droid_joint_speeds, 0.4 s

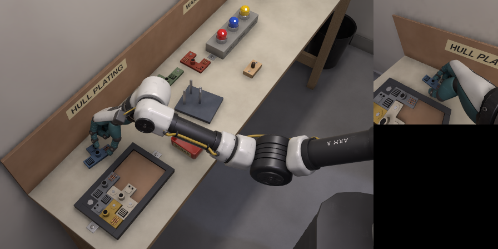R joints 43 5 72 13 -70 28, 685 -220 59, 15 43 -89, 94 -34 -1, 15, tips 16 26 125, 15 68 126, 6 43 74, -10 40 66, -22 39 60. Torso joints 359. Base. Camera 368 270 945, 11 -56 -82, -98 -18 0

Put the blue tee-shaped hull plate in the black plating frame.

[0.05, 0.01, -0.10, -0.07, 0.06, 0.10, 0.84, 0.000, 0.000, 0.000, 0.000, 0.000, 0.000, 0.000, 0.000, 0.000, 0.000, 0.000, 0.000, 0.000, 0.000, 0.000, 0.000, 0.000, 0.000, 0.000]
